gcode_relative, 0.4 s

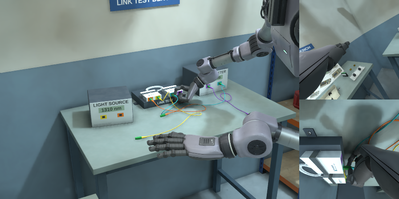R 427 -644 51, 100 -6 -7, -5 30 -95, 0, tips 12 39 107, 22 56 110, 5 44 65, -12 42 58, -28 40 52. L 383 250 226, 51 -15 -85, -85 5 -52, 29, tips 56 -104 74, 30 -143 97, 5 -153 102, -20 -145 97, -44 -122 85. Base. Camera 379 1088 789, 9 -91 -40, -100 -9 -3

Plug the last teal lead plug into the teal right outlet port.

T1 G91 G1 X6.8 Y-11.5 Z1.3
T1 M100 (middle) 0.0 0.3 -1.1
T1 M100 (ring) 0.0 1.1 -0.9
T2 G91 G1 X0.0 Y0.0 Z0.0 A0.0 B0.0 C0.0 S28.6
